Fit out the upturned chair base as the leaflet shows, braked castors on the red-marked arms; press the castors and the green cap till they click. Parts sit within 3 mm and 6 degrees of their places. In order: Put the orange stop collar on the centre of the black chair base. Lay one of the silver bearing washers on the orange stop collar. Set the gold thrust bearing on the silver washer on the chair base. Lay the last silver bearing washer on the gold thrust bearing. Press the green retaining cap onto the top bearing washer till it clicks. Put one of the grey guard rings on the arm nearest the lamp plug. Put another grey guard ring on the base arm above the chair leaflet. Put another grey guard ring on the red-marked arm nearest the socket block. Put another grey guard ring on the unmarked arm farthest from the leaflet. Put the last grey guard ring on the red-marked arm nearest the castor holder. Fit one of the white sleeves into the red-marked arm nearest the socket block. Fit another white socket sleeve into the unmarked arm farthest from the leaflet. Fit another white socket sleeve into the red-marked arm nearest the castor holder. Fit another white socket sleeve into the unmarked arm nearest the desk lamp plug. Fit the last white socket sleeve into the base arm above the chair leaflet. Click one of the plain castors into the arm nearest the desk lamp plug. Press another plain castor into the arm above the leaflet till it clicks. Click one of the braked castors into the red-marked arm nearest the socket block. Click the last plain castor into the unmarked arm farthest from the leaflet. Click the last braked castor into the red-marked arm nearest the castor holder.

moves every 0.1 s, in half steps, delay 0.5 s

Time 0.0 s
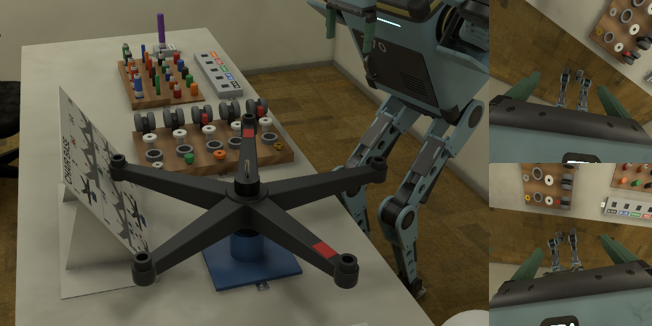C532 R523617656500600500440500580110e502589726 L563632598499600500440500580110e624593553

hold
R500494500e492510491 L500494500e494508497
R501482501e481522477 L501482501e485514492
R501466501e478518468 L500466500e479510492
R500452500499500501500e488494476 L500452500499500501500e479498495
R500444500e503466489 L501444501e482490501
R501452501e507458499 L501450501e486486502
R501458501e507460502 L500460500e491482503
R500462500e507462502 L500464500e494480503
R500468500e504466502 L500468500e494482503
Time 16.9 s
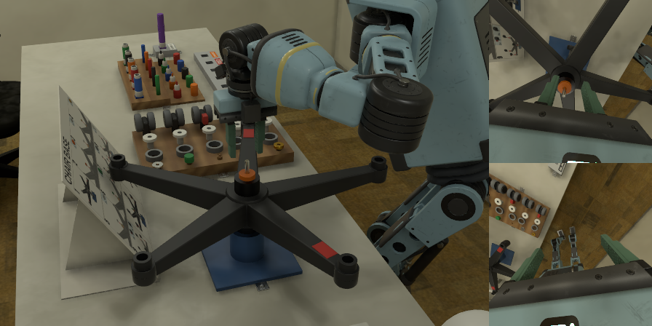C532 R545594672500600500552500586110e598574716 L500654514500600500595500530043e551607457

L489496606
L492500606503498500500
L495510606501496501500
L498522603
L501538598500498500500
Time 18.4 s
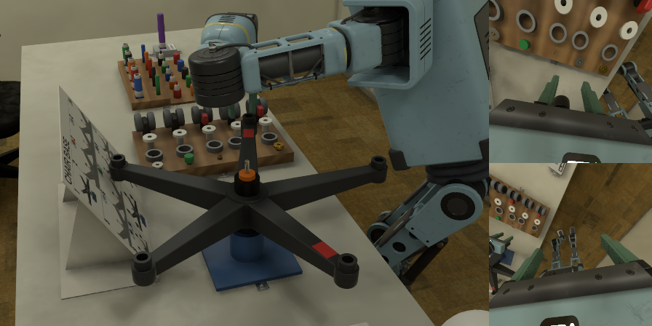C532 R545594672500600500552500586110e598575716 L500678590500600500593500537043e487618514

L504510502
hold
hold
hold
hold
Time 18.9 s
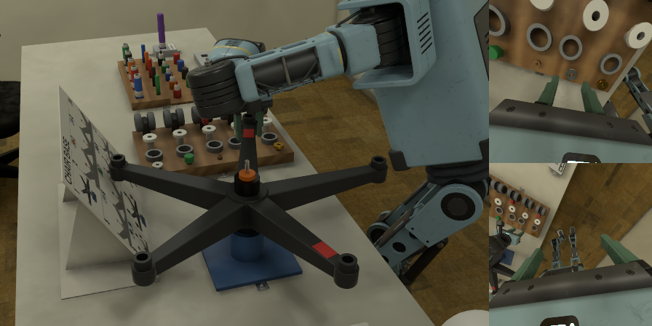C532 R545594672500600500552500586110e598574716 L503692594500600500593500538043e487626519

hold
L500516500
L500530500
L500538500
L500536500e501510504
L501526499
L500512500
L500504500
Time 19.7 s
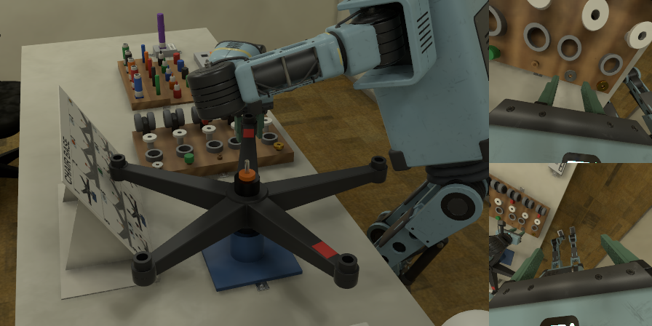C532 R545594672500600500552500586110e598574716 L503695594500600500593500537043e487627520

hold
L500500500500500500471
hold
hold
hold
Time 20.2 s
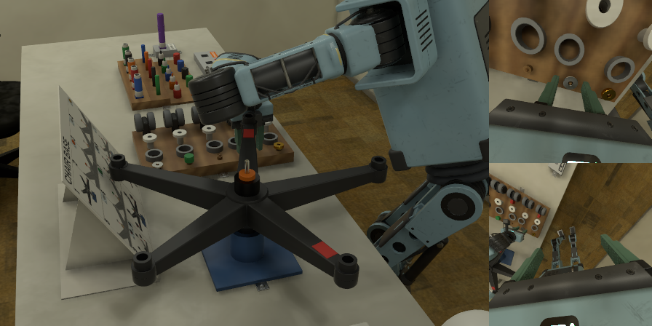C532 R545594672500600500552500586110e598574716 L503702594500600500593500537043e488629520

hold
hold
L500484500
L499464499
L490438493
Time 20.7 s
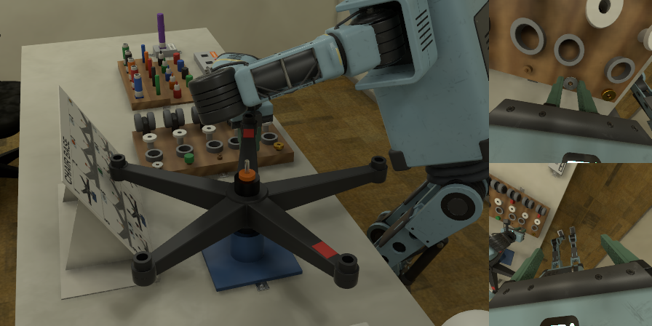C532 R545594672500600500552500586110e598574716 L503702594500600500593500537026e488629520

L485420484
L481406480499502499500
L480398475
L480398470500502500500e505444462
L482400460500502500500
L485406446
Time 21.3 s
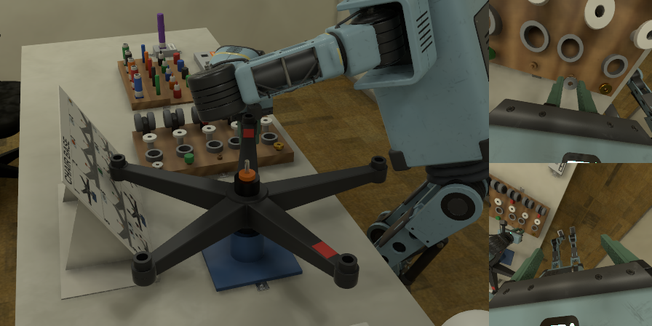C532 R545594672500600500552500586110e598574716 L502692593500600500593500537026e487624517

L487416433499502499500
L490430419500504500500
L493444408500504500500
L499460400
L503474395497502500500
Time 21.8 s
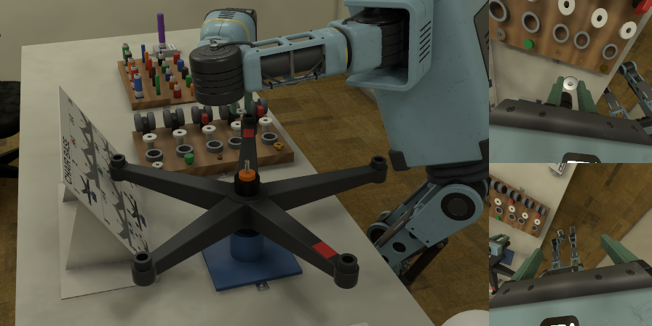C532 R545594672500600500552500586110e598574716 L497664584500600501593500536026e490610505

L506488393
L508498391500502500500
L509502390500502500500
L509504390499502499500e614506434
L509504390499502499500e613512449
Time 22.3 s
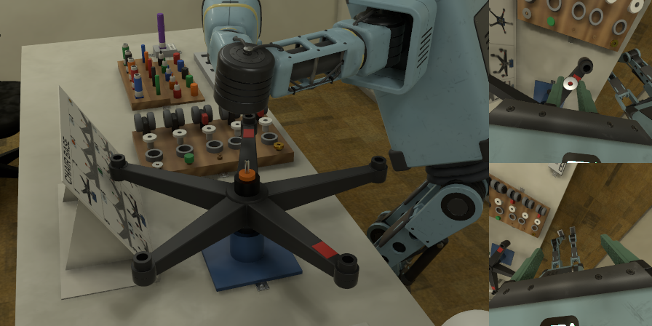C532 R545594672500600500552500586110e598574716 L495648559500600501594500533026e507606481

L509504393500502500500e612514461
L509506396499502501500
L509504407
L508504432499502499500
L504502458e541482494
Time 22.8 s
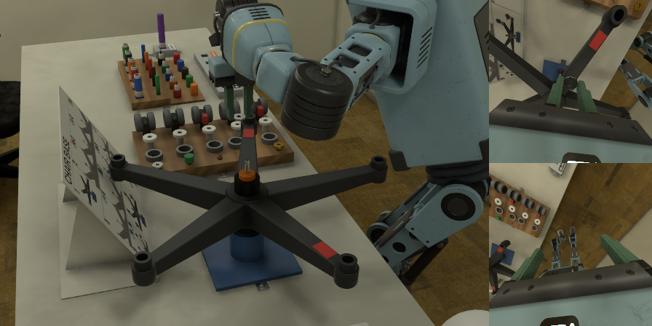C532 R545594672500600500552500586110e598574716 L498648529500600501595499531026e537608461

L499500479e520478498
L499500493499500501500e506492500
L500500497
hold
hold
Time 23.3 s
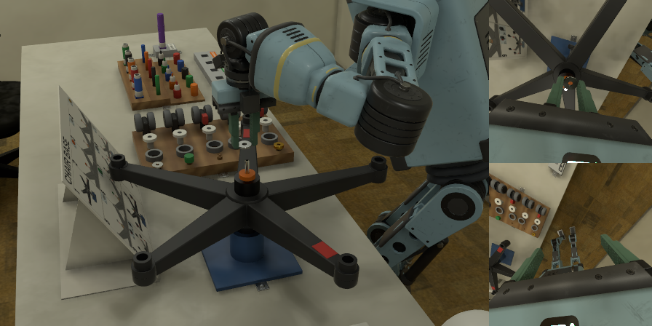C532 R545594672500600500552500586110e598574716 L500649505500600501595499530026e559607456

hold
hold
L503508492
L505514485
L505514487
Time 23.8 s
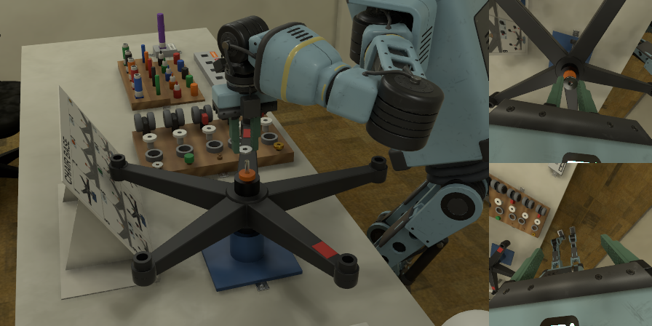C532 R545594672500600500552500586110e598574716 L500649503500600500596500530026e560606456

L502512493
L500514497
L501518499
L500512500
L500504500
hold
